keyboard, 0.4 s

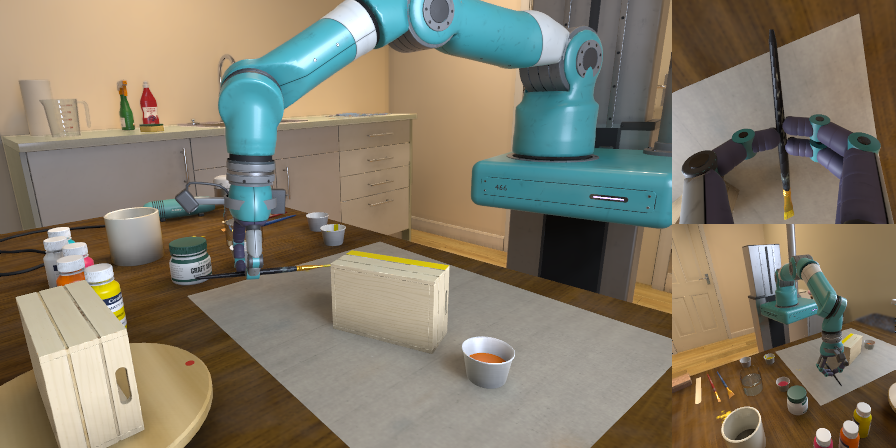R -122 222 552, -9 100 -3, -32 0 95, 2, tips 0 -10 107, 10 6 109, -10 7 109. Camera 994, -1 27 96, 100 3 0

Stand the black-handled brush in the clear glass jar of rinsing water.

> a13 r59 w33 k11 q10 j7 x2
